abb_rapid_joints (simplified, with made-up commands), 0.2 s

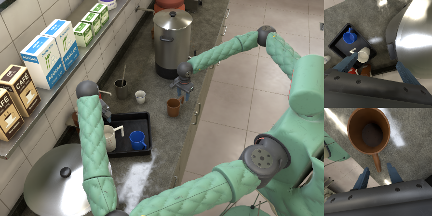R joints 89 33 -101 106 -94 79 -23, 733 -47 982, 0 0 -100, 100 10 0, 50. L joints 97 77 -79 107 96 -106 30, 665 558 1263, 0 0 -100, 0 100 0, 110. Torso joints 757. Camera -119 886 2257, 50 -45 -74, -67 -74 0
T_ROB_R: MoveAbsJ [89.0,33.2,-100.8,105.5,-94.2,79.1,-22.7], v10, fine, tool0;
T_ROB_R: g_MoveTo 49.7;
T_ROB_L: MoveAbsJ [97.1,77.4,-79.2,106.5,96.5,-106.3,30.2], v10, fine, tool0;
T_ROB_L: g_MoveTo 110.0;
Set_torso [757.2];

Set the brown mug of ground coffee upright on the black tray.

T_ROB_R: MoveAbsJ [87.1,32.8,-101.7,104.7,-96.3,77.5,-22.7], v200, fine, tool0;
T_ROB_L: MoveAbsJ [97.1,77.4,-79.2,106.6,96.5,-106.3,30.2], v10, fine, tool0;
